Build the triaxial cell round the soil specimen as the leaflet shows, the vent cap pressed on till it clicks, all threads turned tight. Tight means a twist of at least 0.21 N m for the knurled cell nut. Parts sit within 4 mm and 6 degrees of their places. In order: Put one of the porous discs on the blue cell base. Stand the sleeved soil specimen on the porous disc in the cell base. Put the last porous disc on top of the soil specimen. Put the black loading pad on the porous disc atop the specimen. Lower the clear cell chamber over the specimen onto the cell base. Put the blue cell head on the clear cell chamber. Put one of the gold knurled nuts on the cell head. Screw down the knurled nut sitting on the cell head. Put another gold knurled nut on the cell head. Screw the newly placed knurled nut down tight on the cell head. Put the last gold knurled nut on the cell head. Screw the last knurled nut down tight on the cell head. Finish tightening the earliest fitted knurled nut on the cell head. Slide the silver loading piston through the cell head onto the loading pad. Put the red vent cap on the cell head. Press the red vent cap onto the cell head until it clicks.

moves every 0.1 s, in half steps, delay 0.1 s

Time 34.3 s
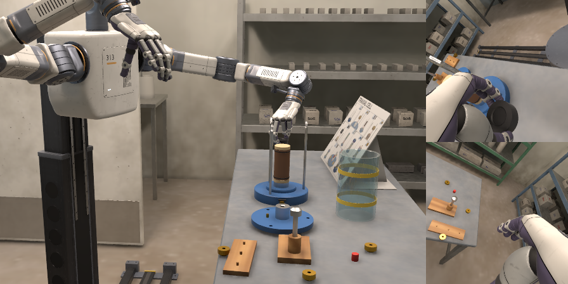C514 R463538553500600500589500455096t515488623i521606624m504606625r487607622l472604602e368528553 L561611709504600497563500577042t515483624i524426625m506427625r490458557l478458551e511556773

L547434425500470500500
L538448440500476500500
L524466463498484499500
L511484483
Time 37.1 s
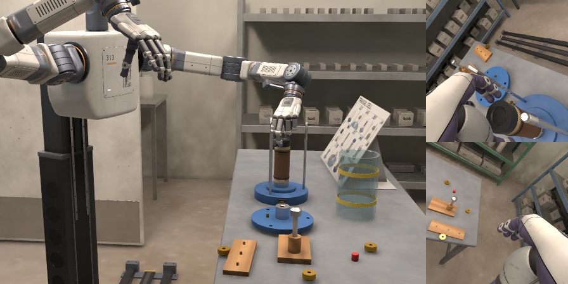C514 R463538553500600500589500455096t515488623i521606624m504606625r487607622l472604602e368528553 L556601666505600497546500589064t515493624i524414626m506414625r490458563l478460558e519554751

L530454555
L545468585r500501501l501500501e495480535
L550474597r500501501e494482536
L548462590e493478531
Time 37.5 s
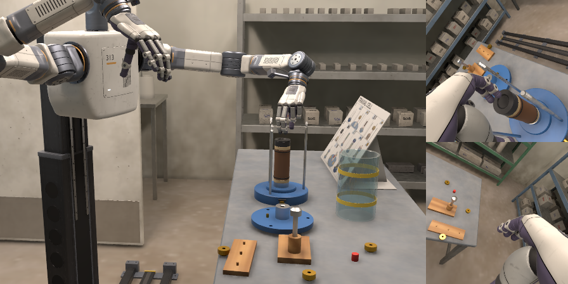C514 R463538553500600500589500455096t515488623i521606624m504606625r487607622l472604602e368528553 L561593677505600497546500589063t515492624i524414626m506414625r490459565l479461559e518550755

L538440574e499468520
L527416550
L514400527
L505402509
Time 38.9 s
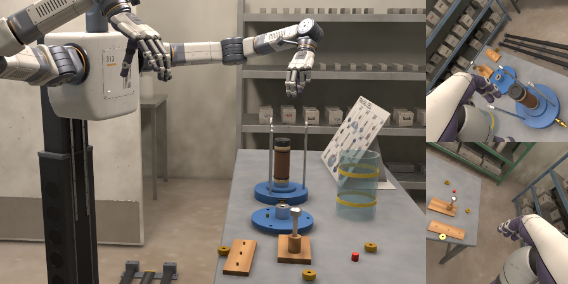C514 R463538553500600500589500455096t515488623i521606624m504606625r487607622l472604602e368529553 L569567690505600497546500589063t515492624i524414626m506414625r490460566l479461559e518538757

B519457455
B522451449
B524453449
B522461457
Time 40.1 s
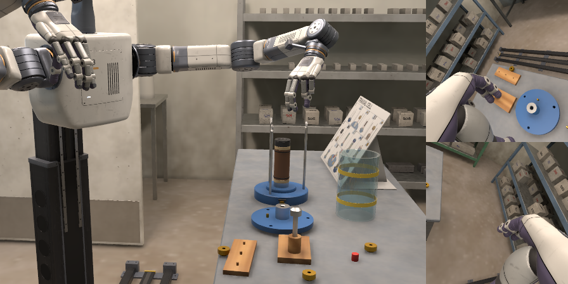C514 R431538513500600500578500438096t515488623i521606624m504606625r487607622l472604602e338529532 L562567627504600496563500578063t515492624i524414626m506414625r490460566l479461559e526538702

hold
hold
hold
hold
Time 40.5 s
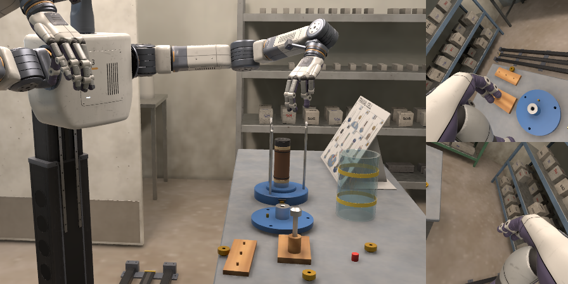C514 R431538513500600500578500438096t515488623i521606624m504606625r487607622l472604602e338529531 L562567626504600496563500578063t515492624i524414626m506414625r490460566l479461559e526538702

hold
Lt500502500i500497499
Lt500513500i500485497m500491499r500500507l500501502
Lt498527495i498472491m499477494r498489532l500500518
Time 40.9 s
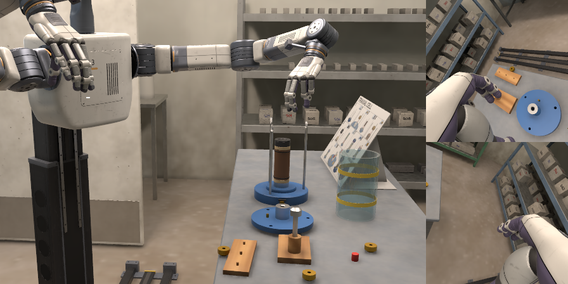C514 R430538512500600500578500438096t515488623i521606624m504606625r487607622l472604602e338529531 L562567625504600497563500578063t515492624i524414626m506414625r490460566l479461559e526538702

Lt499536487i497464485m498466489r496451548l496478541
Lt500531483m498468486r496420534l492435537
Lt500518487i499483489r498423507l490417506
Lt501507493i500493495m499488493r502454490l495440487
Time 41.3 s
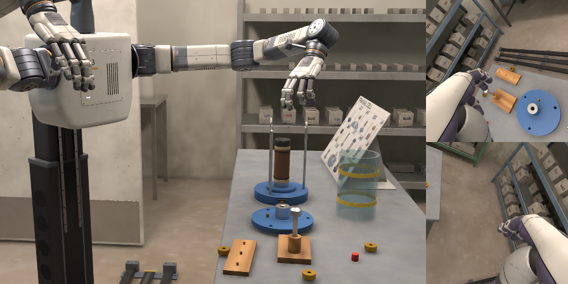C514 R431538512500600500578500438096t515488623i521606624m504606625r487607622l472604602e338529531 L562567626504600497563500578096t514529614i521377612m505381616r486417615l475440602e526538702

Lt501502496m500495496r502482491l499475483
Lt501500500i500501501m500499500r501496498l500493493
L510502500500490500500t500496504i500505504m500505504r500503504l502502502
L523504500500474500500i500505504r500504504l501501502
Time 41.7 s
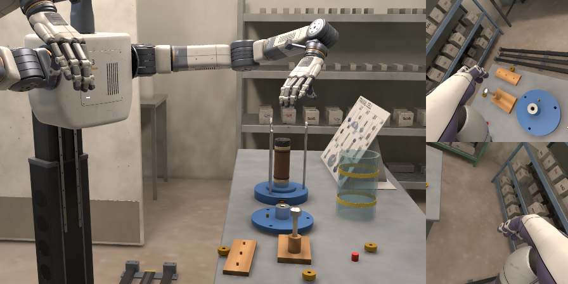C514 R431538512500600500578500438096t515488623i521606624m504606625r487607622l472604602e338529531 L562567626504600497563500578096t515536607i521371607m504370609r488371605l470379587e526538702

L540508501499454502500t500495504i500505504m500505504r500505504l501503503
L553512501499438502500t500496503i500504504m500505504r500505504l501502502
L561514500499428502500i500504503
L561514500499424502500t500498502e496498530
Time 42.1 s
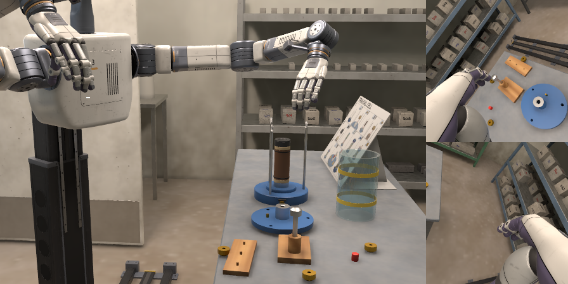C514 R431538512500600500578500438096t515488623i521606624m504606625r487607622l472604602e338529531 L568569626504600497542501591096t515530612i521377613m504377614r488376611l471381590e526539705

L560514499499424502500
L557514500499422502500t500499500i500502501m500501500
L554514500500422500500t500499500i500500501m499500500
L551514500500424500500t500498501i500501501m500501501
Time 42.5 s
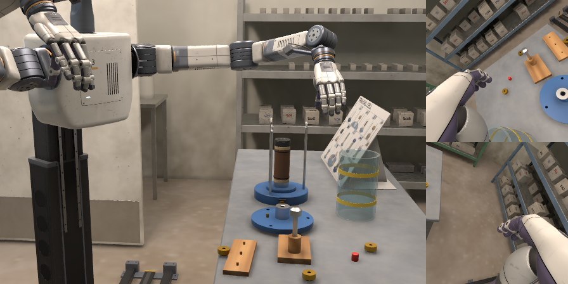C514 R431538512500600500578500438096t515488623i521606624m504606625r487607622l472604602e338529531 L580571626503600499493501600096t515528614i521380615m504379616r488378613l472382591e525539709

L548514500500424500500t499500500i500499500m500499500
L547514499499424502500t500500501e501482493
L544514499499424502500t500501500
L541512500499424502500t501500500
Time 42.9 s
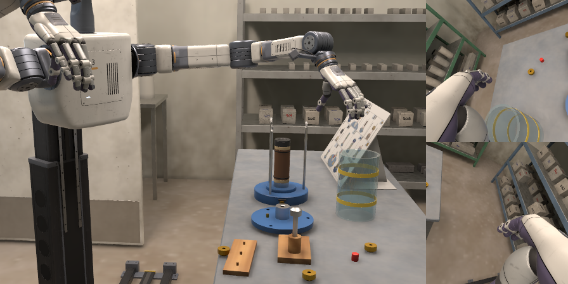C514 R431538512500600500578500438096t515488623i521606624m504606625r487607622l472604602e338529531 L589574626502600501446501584096t515527615i521380615m504379616r488378613l472382591e525537710

L542514498499424502500
L548520500499426502500
L557532500499426502500
L564548500500428500500
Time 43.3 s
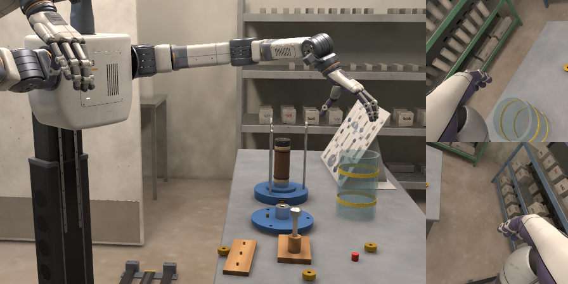C514 R431538512500600500578500438096t515488623i521606624m504606625r487607622l472604602e339529531 L596576626501600500416500554096t516527615i521379615m504379616r488378613l472382591e526535704

L552558499500440500500
L531562499500460500500e501514444
L510546500500478500500e499512476
hold
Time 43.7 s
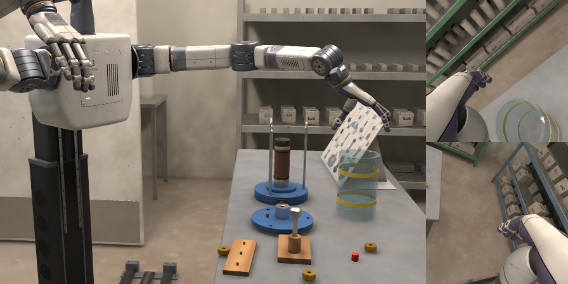C514 R431538512500600500578500438096t515488623i521606624m504606625r487607622l472604602e339529531 L607587626500600500401500512096t516527615i521379615m504379616r488378613l472382591e526538691

L499506502
hold
hold
L501524498
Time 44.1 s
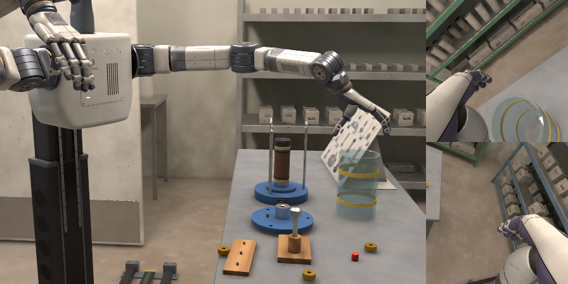C514 R431538512500600500578500438096t515488623i521606624m504606625r487607622l472604602e338529531 L607589626500600500400500507096t516527615i521379615m504379616r488378613l472382591e526539690

L500548500
L499564502
L500560500t499497502i500506504m500506504r500506504l500503503
L500556500t499495503
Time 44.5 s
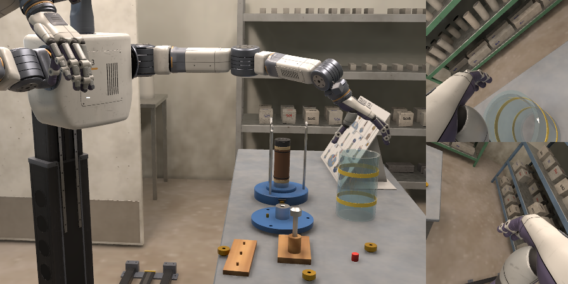C514 R430538512500600500578500438096t515488623i521606624m504606625r487607622l472604602e338529531 L607595626500600500400500508096t516527615i521379615m504379616r488378613l472382591e526542689

L498548499i500506504r500506504l500504504
L498532499i500506503m500505503r500506503l500505504
Li500506503m500505503r500505503l500505504
Lt501499501i500505503m500505503r500505503l500505504
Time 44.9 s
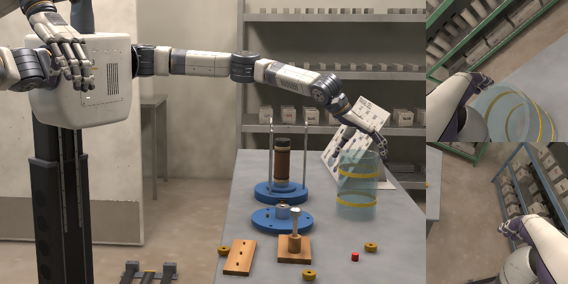C514 R431538512500600500578500438096t515488623i521606624m504606625r487607622l472604602e338529531 L607605626500600500400500508096t515522618i521386620m504385620r488386617l472387596e526546689

Lt500497502i500499500m500505503r500504503l500505503
Lt500496502m500505502r500505502l500504503
Lt500495502m500505502r500506501l500506504
Lt500495503m500501500r500506501l500504502
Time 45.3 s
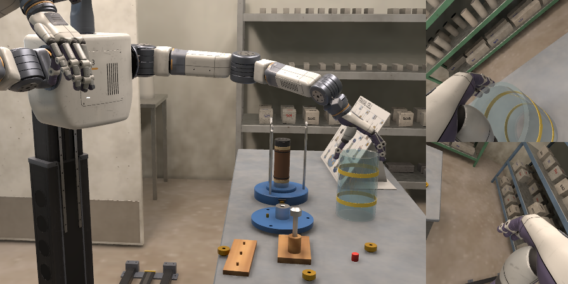C514 R431538512500600500578500438096t515488623i521606624m504606625r487607622l472604602e338529531 L607606626500600500400500508096t515520619i521387621m504390624r488391621l472393600e526546688

Lt500494502i500507503m500503501r500502501
Lt500486504i500511504m500505501r500503501
Lt500479504i500513504m500508501
Lm500508501
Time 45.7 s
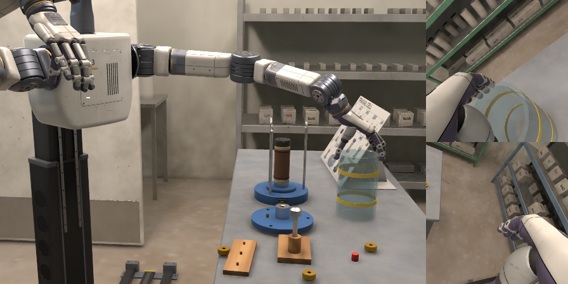C514 R430538512500600500578500438096t515488623i521606624m504606625r487607622l472604602e338529531 L607605626500600500400500508096t515517621i521389621m504390624r488394621l472400605e526546688

Lt500483503m500509501r500504501
Lt499485503r501506501
L503486500i499513504m501511501
L501454498
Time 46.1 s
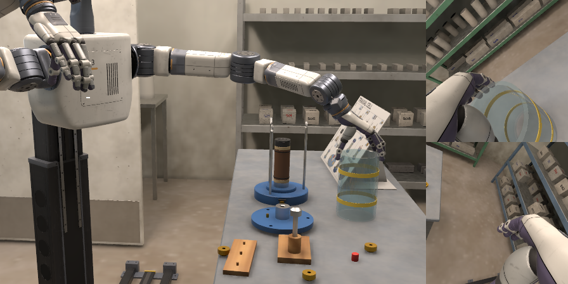C514 R430538512500600500578500438096t515488623i521606624m504606625r487607622l472604602e338529531 L607605626500600500400500508096t516514622i521389621m504390624r487394621l472400605e526546689

Re500500500 L500416500500496500500t497486502e502456504
L496382499498492499500e502438501
L489364501500486500500
L482364501500482500500t495486502m501511502
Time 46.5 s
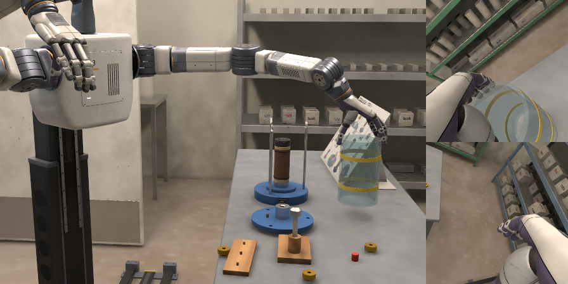C514 R431538512500600500578500438096t515488623i521606624m504606625r487607622l472604602e338529531 L607594626500600500400500505096t517514622i521389621m504390624r487394621l472400605e526540689

L472368500500480500500
L463378501501480498500
L446384503501482498500
L429394505500484500500e493446525
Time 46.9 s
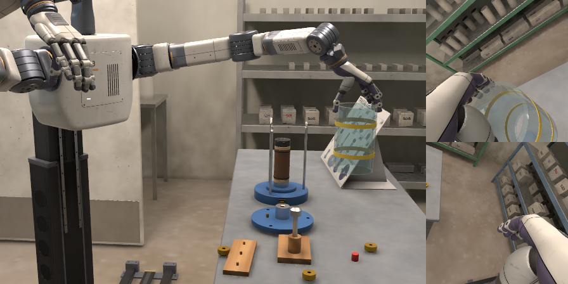C514 R431538512500600500578500438096t515488623i521606624m504606625r487607622l472604602e339529531 L602567626500600500400500491096t515514621i521389621m504390624r487394621l472400605e525529689

L411408505500484500500e491450537
L397424510502484501500e491456539
L391438518502484501500e492466542
L392442532500482503500t497487503i499511504r501507502e490472551
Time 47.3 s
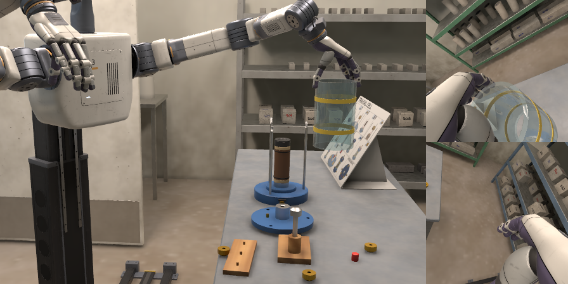C514 R431538512500600500578500438096t515488623i521606624m504606625r487607622l472604602e338529531 L585551627501600500402501481096t515514621i521390621m504390624r487394621l472400605e524520695

L401442549499482502500e489474555
L414442569502482501500e485474563
L428442586502482501500t497485503m500508501r501504501e477462574
L443444600502482501500e468454585
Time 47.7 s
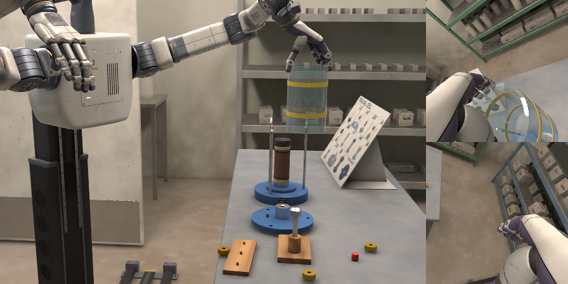C514 R431538512500600500578500438096t515488623i521606624m504606625r487607622l472604602e338529531 L567541637501600500405501470096t514516621i521390622m504391624r488395622l472400605e522515706

L454452609500482503500e459452593
L461462615500480503500e453458593
L467484602502480501500e458472581
L475512575502484501500e470494566
